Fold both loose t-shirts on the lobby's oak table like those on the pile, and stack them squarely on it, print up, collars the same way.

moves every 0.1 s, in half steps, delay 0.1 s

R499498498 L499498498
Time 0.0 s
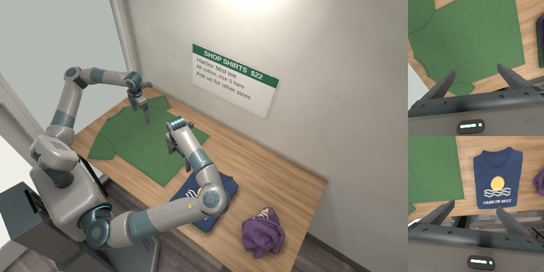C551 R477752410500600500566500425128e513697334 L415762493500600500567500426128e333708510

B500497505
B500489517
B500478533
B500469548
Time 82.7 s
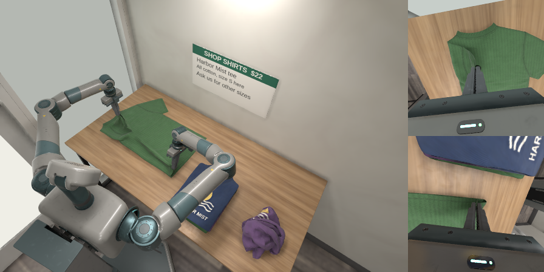C551 R465816439484596478445473421005e530732391 L366795528500600500557500582002e305727466

R510518509497500503500 L527560537
R507518508495500504500 L524560529
R507518506 L523560526
R506518504496500501500 L517558522
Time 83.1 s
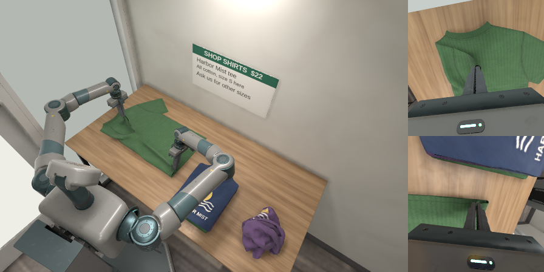C551 R466819440483596476446470421005e529735392 L369804534500600500557500582002e314730469

R505518502496500501500 L515556518
R505516502496500501500 L512552515
R505514502497500503500 L511550511
R503512501e492512507 L507546508
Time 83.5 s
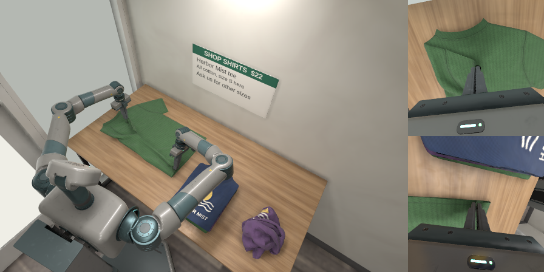C551 R466822442482595474446468422005e528737393 L372814538500600500557500582002e319735471

R503512501e492510507 L506540504
R501508497498500501500e492506507 L505526502
R501504497e495504504
hold
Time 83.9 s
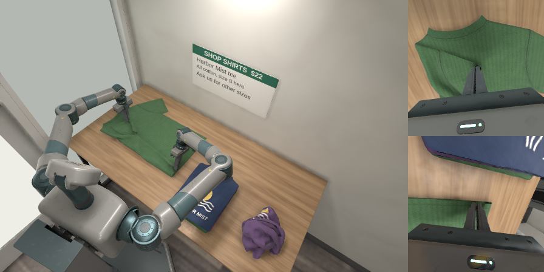C551 R467824442481594472446466423005e527738393 L373821539500600500557500582002e322739471

hold
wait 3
R501500497 L501504497
R501502497 L502510499
R502504499 L503516501
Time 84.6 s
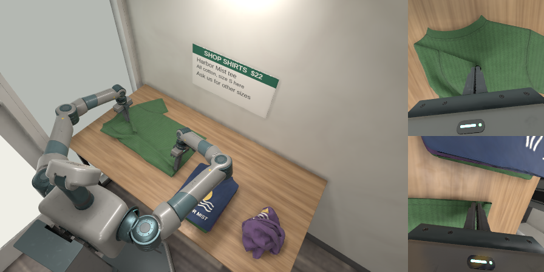C551 R467824442481594472446466423005e527738393 L373821539500600500557500582002e322739471

R503506501500500500509 L505516502500500500512
R504504505504500499500 L507512506
R507500508507500495515 L510508509500500500515
R511498511511500494500 L513502512
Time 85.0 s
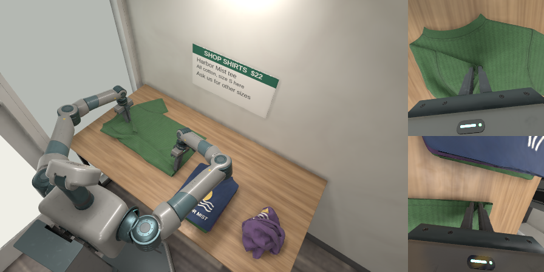C551 R467825443481594472446466423014e527739393 L374824540500600500557500582014e324741472

R515498516514500491500 L514500514
R515498518514500491500 L515496516
R516496520514500491500 L517494517
R516492520514500491500 L516492515
